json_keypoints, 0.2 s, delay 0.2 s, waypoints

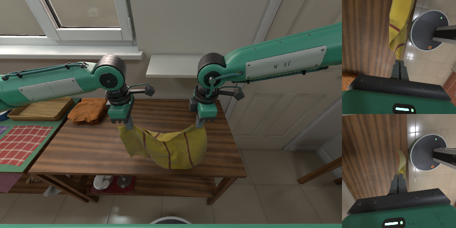R 455 -103 309, 1 0 -100, -100 -6 -1, 2. L 452 152 304, -1 -1 -100, -100 1 1, 2. Base. Head 0 45. Camera 137 0 681, 70 0 -71, 0 -100 0
{"right": {"points": [454.7, -103.4, 428.6, 466.4, -102.1, 308.7, 444.2, -103.5, 308.5]}, "left": {"points": [452.7, 152.6, 424.2, 440.8, 151.8, 304.3, 462.6, 151.6, 304.2]}, "base": [0.0, 0.0, 0.000], "head": [-0.001, 0.785]}

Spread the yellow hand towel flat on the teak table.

{"right": {"points": [453.9, -103.9, 428.2, 465.2, -102.6, 308.3, 445.2, -103.8, 308.1]}, "left": {"points": [452.7, 152.7, 424.1, 441.7, 151.9, 304.2, 461.7, 151.6, 304.0]}, "base": [0.0, 0.2, 0.000]}
